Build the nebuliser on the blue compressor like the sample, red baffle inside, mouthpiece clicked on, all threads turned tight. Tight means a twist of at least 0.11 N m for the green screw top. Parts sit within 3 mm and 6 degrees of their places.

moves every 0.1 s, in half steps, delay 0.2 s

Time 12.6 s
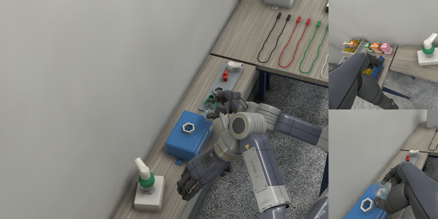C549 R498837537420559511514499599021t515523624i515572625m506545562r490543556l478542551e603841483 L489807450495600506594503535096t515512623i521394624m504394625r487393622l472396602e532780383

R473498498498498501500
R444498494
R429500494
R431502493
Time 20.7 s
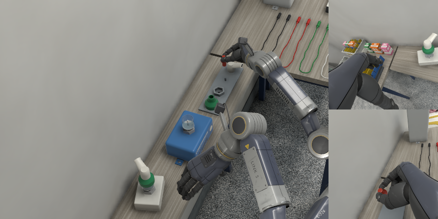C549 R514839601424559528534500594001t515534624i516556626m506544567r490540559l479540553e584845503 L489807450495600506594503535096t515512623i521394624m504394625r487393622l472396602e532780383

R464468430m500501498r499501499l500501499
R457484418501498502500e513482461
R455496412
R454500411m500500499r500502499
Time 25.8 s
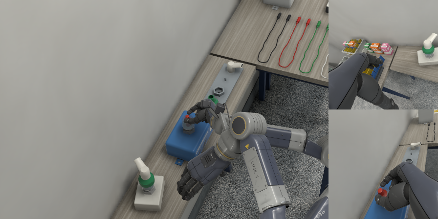C549 R480840535422559523530503595011t515528624i515565626m507544571r490541564l478539556e585834486 L489807450495600506594503535096t515512623i521394624m504394625r487393622l472396602e532780383

R540462493499496498500m500500502
R549458498502492493500r500500501l501500501
R545466510506486487500
R531482524508478482500
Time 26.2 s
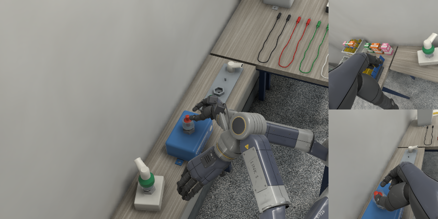C549 R485835534422559522529503596011t515528624i515565626m507544573r490541565l478539559e589834483 L489807450495600506594503535096t515512623i521394624m504394625r487393622l472396602e532780383

R521494537506474478500
R514500542508472477500
R512504541508472477500e488494503
R511506539508472477500
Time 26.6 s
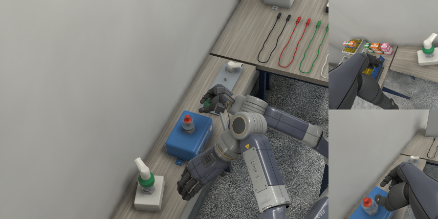C549 R492831539429569512512495599011t515528624i515565626m507544574r490541566l479539560e591835482 L489807450495600506594503535096t515512623i521394624m504394625r487393622l472396602e532780383

R509506539508472477500
R509508539508472477500
R509510539508470477500
R506514538508470477500
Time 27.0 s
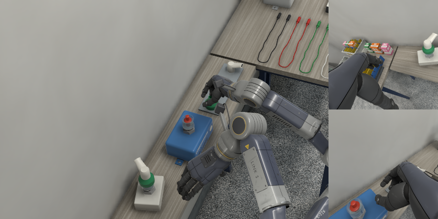C549 R494833547440580503489489599011t515528624i515565626m507544574r490541566l479539560e588834484 L489807450495600506594503535096t515512623i521394624m504394625r487393622l472396602e532780383

R508516538508472477500
R508516536508472476500
R507518534508472477500
R506520532508472477500
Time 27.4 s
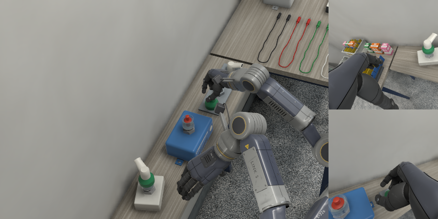C549 R496837555455589496466487593011t515528624i515565626m507544574r490541566l479539560e582834488 L489807450495600506594503535096t515512623i521394624m504394625r487393622l472396602e532780383

R506522532508472477500
R506520532508472477500
R506522532508472477500
R507524529508472477500
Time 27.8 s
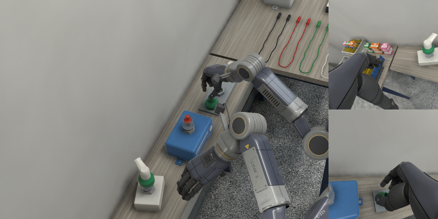C549 R497841561470595494447488584011t515528624i515565626m507544574r490541566l479539560e576833494 L489807450495600506594503535096t515512623i521394624m504394625r487393622l472396602e532780383

R506526528508470477500e477492528
R505526530508470477500
R505526530507476480500
R508530531505482485500
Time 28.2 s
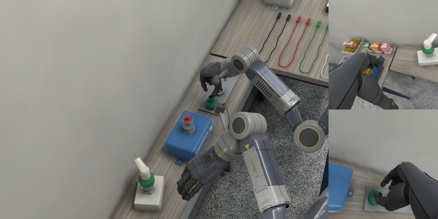C549 R498847567488599496429494570011t515528624i515565626m507544574r490541566l479539560e571832501 L489807450495600506594503535096t515512623i521394624m504394625r487393622l472396602e532780383

R508526525503488492500
hold
R503500503500500500500
hold
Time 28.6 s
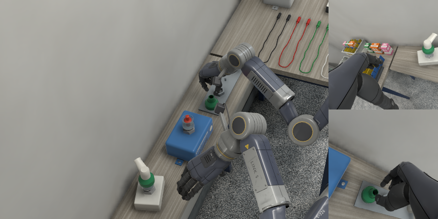C549 R499853573500600500419500558011t515528624i515565626m507544574r490541566l479539560e568833507 L489807450495600506594503535096t515512623i521394624m504394625r487393622l472396602e532780383

hold
Rt500499500i500502500m499500501
Rt499491502i500512502m499501512
Rt499476502i502525502m498512533
Rt500466500i505533500m498541547
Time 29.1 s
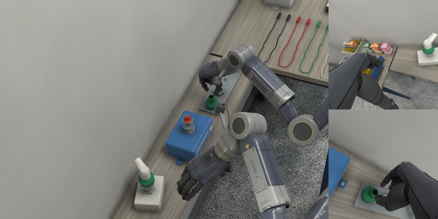C549 R499853574501600500419501558011t515528624i515565626m507544574r490541566l479539560e568833507 L489807450495600506594503535096t515512623i521394624m504394625r487393622l472396602e532780383

Rt501468497i505528497m499554539
Ri507518496m502550518
Rm502530503
hold
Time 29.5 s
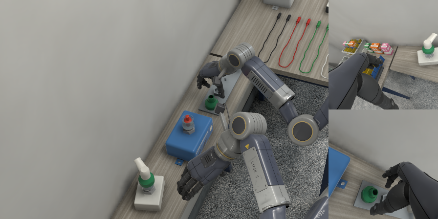C549 R499853574500600500419500558075t515497626i519598626m504577623r490541566l479539560e568833507 L489807450495600506594503535096t515512623i521394624m504394625r487393622l472396602e532780383

hold
R503528501t500508501i500488501m500490499
R501554502t500511501i500484501m500488499
R501562502t499514501i500485501m500489500
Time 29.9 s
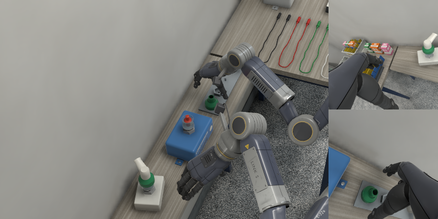C549 R499853574500600500419500558096t515488623i524606624m506606626r490541566l479539560e568833507 L489807450495600506594503535096t515512623i521394624m504394625r487393622l472396602e532780383

R500554500501500502500t499512500i500489500m500487500
R502542499t500511500i500494500
R502530499t500506500i500496500m500495500
R503516501t500502500i500499500
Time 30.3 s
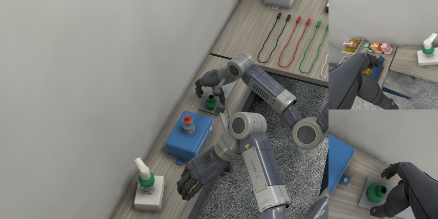C549 R499865574500600500419500559073t515502624i524589625m506593625r490541566l479539560e573838508 L489807450495600506594503535096t515512623i521394624m504394625r487393622l472396602e532780383

Rt500505500i500496500m500498500r500500499l500500499
Rt500501500i500499500r500499500l500499500
Rt500504500i500498500r500500499l500500499
Rt500503500i500496500m500497500r500500501l500500501
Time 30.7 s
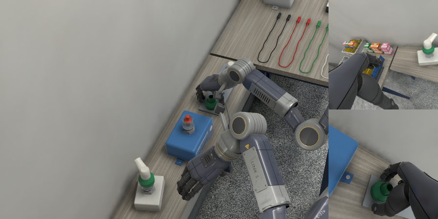C549 R499869574500600500419500558063t515508624i523585625m506587625r490541566l479539560e574840508 L489807450495600506594503535096t515512623i521394624m504394625r487393622l472396602e532780383

Rt500511500i500488500m500489500
Rt500511500i500488500m500488500
Rt500510500i500494500m500488500
Rt500499500i500499500m501500500
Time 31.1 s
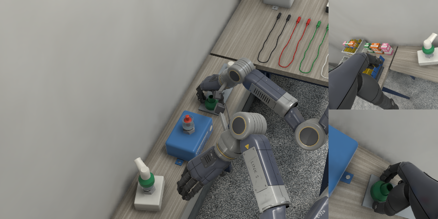C549 R499869574500600500419500558051t515514624i523579625m506581625r490540566l479539560e574840508 L489807450495600506594503535096t515512623i521394624m504394625r487393622l472396602e532780383

Rt501506499i500497499m500499499r500500499l500500499
Rt501513498i499494499m500496498r500500497l501500497
Rt501517497i499492499m500494498
R503498501i499492499m500494498r500500497
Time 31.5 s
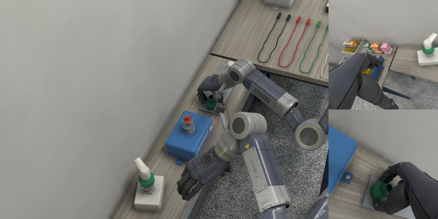C549 R499869574500600500419500558044t515516625i524574626m506576625r490540566l479539560e574840508 L489807450495600506594503535096t515512623i521394624m504394625r487393622l472396602e532780383

R503484501t501517497i499490498m500492498r500500497l501500497e490488495
R503464501r500500497
R503440501500492500500r500500497
R503426501500482500500r500500497l500500498
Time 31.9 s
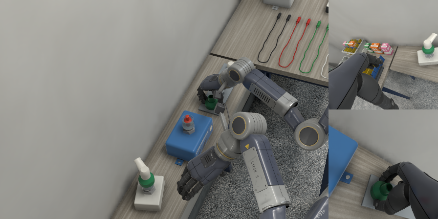C549 R499868574500600500419500559042t515518624i524574626m506575625r490540563l479539557e574839508 L489807450495600506594503535096t515512623i521394624m504394625r487393622l472396602e532780383

R503422501500462500500
R503424501500442500500r500501497l500500498
R500426496500432500500e451454541
R496430489500432500500
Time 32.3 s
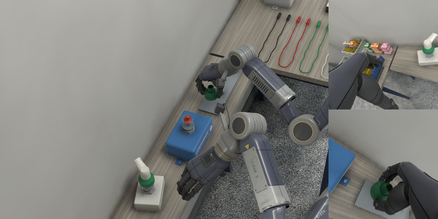C549 R499854573500600500411500546042t515518624i524574625m506575625r491540559l479539554e568834509 L489807450495600506594503535096t515512623i521394624m504394625r487393622l472396602e532780383

R489436477498432501500t502517497r499501498l500501499
R482446464500430500500
R475460452500430500500
R471474443500432500500e478460521
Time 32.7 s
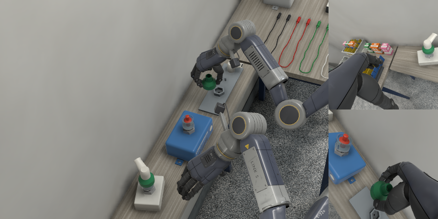C549 R497839571500600500400500496042t515518624i524574625m506575625r490541557l479540552e558824518 L489807450495600506594503535096t515512623i521394624m504394625r487393622l472396602e532780383

R470488439498432501500r500502499l500501499e481462518
R469496437498432501500
R468500440500432500500
R467500438500432500500
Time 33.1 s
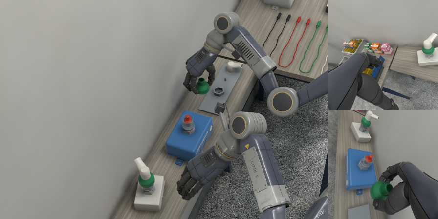C549 R491833558500600500416500446042t515518625i524574625m506575625r490542556l478541552e553816523 L489807450495600506594503535096t515512623i521394624m504394625r487393622l472396602e532780383

R469500437498434501500
R468500435498438501500
R471500443500458500500
R478500455500480500500
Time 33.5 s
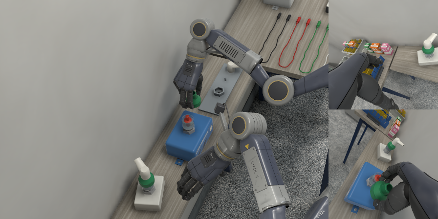C549 R484833544500600500453500412042t515518625i524574625m506575625r490543556l478541551e550808529 L489807450495600506594503535096t515512623i521394624m504394625r487393622l472396602e532780383

R490500474499494503500
hold
hold
hold
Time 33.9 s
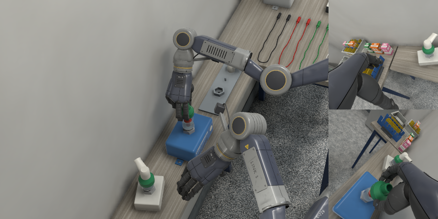C549 R478833535500600501473501404042t515518625i524574625m506575625r490543556l478541551e549801531 L489807450495600506594503535096t515512623i521394624m504394625r487393622l472396602e532780383

hold
R504514500
R504530500
R505530502
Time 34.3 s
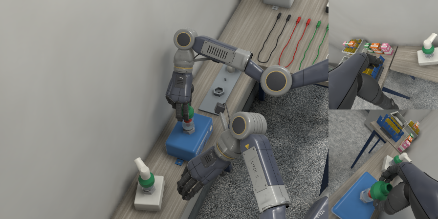C549 R478833535500600500472500404042t515518625i524574625m506575625r490543556l478541551e549801531 L489807450495600506594503535096t515512623i521394624m504394625r487393622l472396602e532780383

R505522502
R505518502
R504516500
R503508501
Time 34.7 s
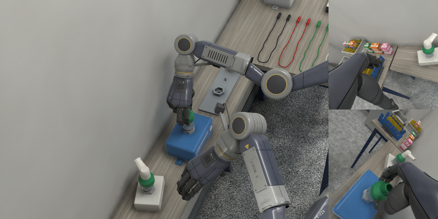C549 R479838535500600500472500404042t515518625i524574625m506575625r490543556l478541551e549805531 L489807450495600506594503535096t515512623i521394624m504394625r487393622l472396602e532780383

hold
R503502501499500498500
hold
hold
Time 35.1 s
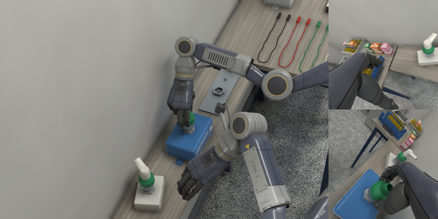C549 R479841535500600500472500404042t515518625i524574625m506575625r490543556l478541551e550806531 L489807450495600506594503535096t515512623i521394624m504394625r487393622l472396602e532780383

R504502500500534500500e508528460
R504504500500568500500
R504504499500586500500
R504504499500600500500
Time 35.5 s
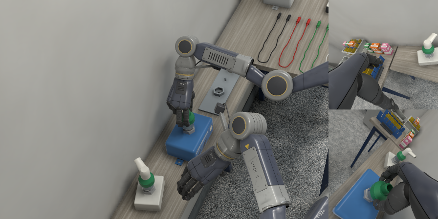C549 R478841535500600500463500407042t515518625i524574625m506575625r490543556l478541551e550807528 L489807450495600506594503535096t515512623i521394624m504394625r487393622l472396602e532780383

R504504500500610500500e544550414
R503504501499612498500
R503504501499612498500
R504504500502612499500
